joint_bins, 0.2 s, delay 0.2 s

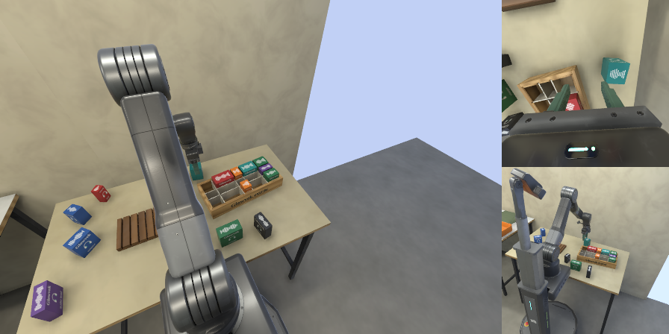R joints 3 48 80 0 52 -88, 595 -99 142, 0 -1 -100, 100 -9 0, 60. Torso joints 524. Base. Camera -94 -37 769, 64 -32 -70, -44 -90 0

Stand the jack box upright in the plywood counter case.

109 133 117 128 133 157 139 128 128 128 128
